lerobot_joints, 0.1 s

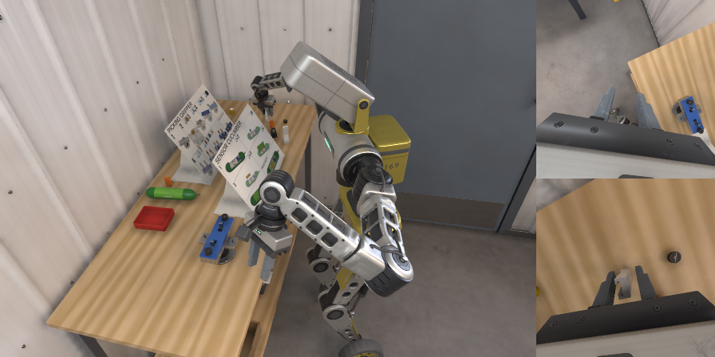R joints 80 88 -108 49 -92 67 88, 221 -779 886, -18 -28 -94, -83 55 0, 34. L joints 102 78 -65 108 -93 115 -124, 385 424 1182, 28 17 -95, 50 -87 -1, 37. Torso joints 437. Base. Camera 388 966 1883, -6 -77 -63, -99 14 -7
{"right_j1.pos": 79.5, "right_j2.pos": 88.4, "right_j3.pos": -107.8, "right_j4.pos": 48.6, "right_j5.pos": -91.9, "right_j6.pos": 66.8, "right_j7.pos": 88.1, "right_grip.pos": 31, "left_j1.pos": 101.9, "left_j2.pos": 78.3, "left_j3.pos": -64.6, "left_j4.pos": 108.4, "left_j5.pos": -93.3, "left_j6.pos": 115.0, "left_j7.pos": -124.1, "left_grip.pos": 34, "t1.pos": 436.6, "forward.pos": 0.0, "left.pos": 0.0, "turn_left.pos": 0.0}

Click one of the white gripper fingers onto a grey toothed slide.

{"right_j1.pos": 79.6, "right_j2.pos": 88.4, "right_j3.pos": -107.7, "right_j4.pos": 48.6, "right_j5.pos": -91.9, "right_j6.pos": 66.8, "right_j7.pos": 88.1, "right_grip.pos": 0, "left_j1.pos": 101.9, "left_j2.pos": 78.3, "left_j3.pos": -64.6, "left_j4.pos": 108.4, "left_j5.pos": -93.3, "left_j6.pos": 115.0, "left_j7.pos": -124.1, "left_grip.pos": 34, "t1.pos": 436.6, "forward.pos": 0.0, "left.pos": 0.0, "turn_left.pos": 0.0}
